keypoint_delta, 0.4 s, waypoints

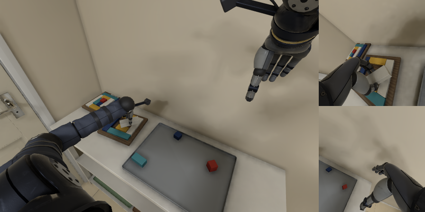R 232 189 311, 0 100 0, 60 0 80, 96, tips 15 -12 123, 21 106 124, 4 106 125, -13 107 122, -28 104 102. L -169 599 605, -1 100 1, 38 1 -93, 31, tips 14 -23 124, 24 -69 126, 6 -70 125, -10 -43 56, -22 -42 51. Base. Camera 1491, 0 63 77, 100 0 0

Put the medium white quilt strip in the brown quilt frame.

R500500500 L455500527506500522491500477t501489498i499505499m500505499r500501500l500500500
